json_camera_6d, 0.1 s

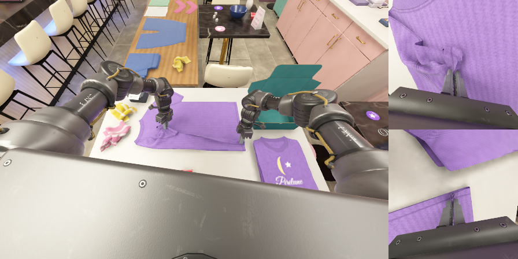R 290 73 802, 0 76 64, 0 64 -76, 5. L -187 -17 848, -8 71 70, 49 -59 65, 4. Base. Head 8 62. Camera 768, 0 -47 -88
{"right": {"position": [0.290, 0.073, 0.802], "rotation": [1.000, 0.001, 0.002, 0.001, 0.644, -0.765], "gripper": 0.005}, "left": {"position": [-0.187, -0.017, 0.848], "rotation": [-0.870, -0.395, 0.296, 0.486, -0.586, 0.648], "gripper": 0.004}, "base": [0.000, 0.000, 0.000], "head": [0.138, 1.083]}

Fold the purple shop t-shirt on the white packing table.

{"right": {"position": [0.290, 0.072, 0.804], "rotation": [1.000, 0.001, 0.002, 0.001, 0.696, -0.718], "gripper": 0.029}, "left": {"position": [-0.187, -0.018, 0.850], "rotation": [-0.869, -0.405, 0.285, 0.491, -0.628, 0.604], "gripper": 0.028}, "base": [0.000, 0.000, 0.000], "head": [0.139, 1.083]}
